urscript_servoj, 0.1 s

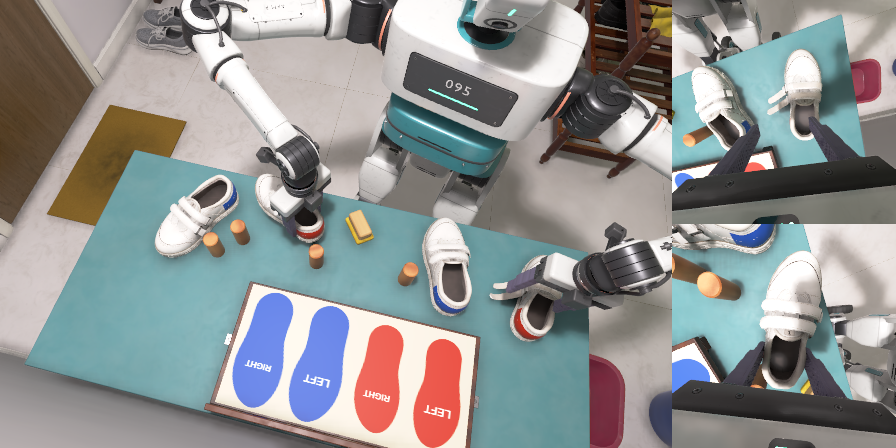R joints 104 47 -111 117 -86 76 -7, 399 -191 64, 0 1 -100, -97 26 0, 69. L joints 81 79 -73 124 99 -95 -128, 345 320 124, -3 -10 -99, -12 99 -10, 91. Torso joints 302. Base. Camera 743 40 961, -38 -16 -91, -47 88 3
servoj([1.8107, 0.8194, -1.9339, 2.0387, -1.5024, 1.3278, -0.1247]) # right
rq_move(119) # right
servoj([1.4215, 1.3814, -1.2826, 2.1630, 1.7208, -1.6504, -2.2359]) # left
rq_move(74) # left
set_torso([0.302])
set_base([0.000, 0.000, 0.0000])

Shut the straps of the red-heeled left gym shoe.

servoj([1.8006, 0.8179, -1.9401, 2.0383, -1.5166, 1.3199, -0.1184]) # right
rq_move(138) # right
servoj([1.3922, 1.4218, -1.2966, 2.1681, 1.6168, -1.6610, -2.3606]) # left
set_base([0.000, 0.000, 0.0001])
